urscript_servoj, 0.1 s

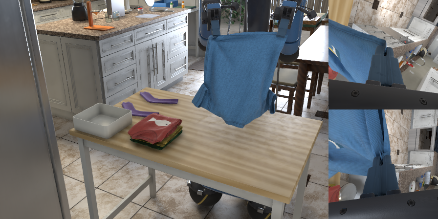R joints -23 25 119 5 -87 90, 618 30 1232, 74 40 -53, 50 20 84, 3. L joints 6 17 141 6 -105 -83, 549 247 1233, 80 -1 -61, 60 16 78, 3. Torso joints 761. Base. Camera 1814 457 1505, -80 -44 -41, -47 88 -3
servoj([-0.3958, 0.4444, 2.0815, 0.0853, -1.5198, 1.5700]) # right
rq_move(247) # right
servoj([0.1117, 0.2925, 2.4660, 0.0981, -1.8402, -1.4504]) # left
rq_move(248) # left
set_torso([0.761])
set_base([0.000, 0.000, 0.0000])

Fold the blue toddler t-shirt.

servoj([-0.3960, 0.4443, 2.0818, 0.0826, -1.5201, 1.5712]) # right
rq_move(255) # right
servoj([0.1122, 0.2920, 2.4671, 0.0982, -1.8400, -1.4517]) # left
rq_move(255) # left
